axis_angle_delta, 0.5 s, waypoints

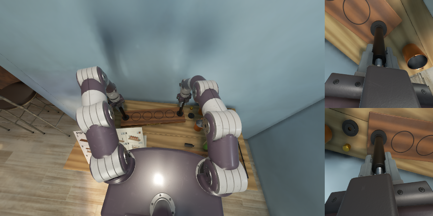R 559 -98 187, -1 0 -100, -49 87 0, 26. L 474 376 187, 0 0 -100, -68 74 1, 26. Base. Camera 14 9 957, 54 5 -84, 9 -100 0

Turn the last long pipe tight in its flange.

right position: 0.0 0.1 0.0; rotation: 0.00 -0.14 -0.99 3.3; gripper: 4.1
left position: 0.0 -0.2 0.1; rotation: -0.02 0.01 -1.00 3.3; gripper: 4.1
base: 0.0 0.0 0.0
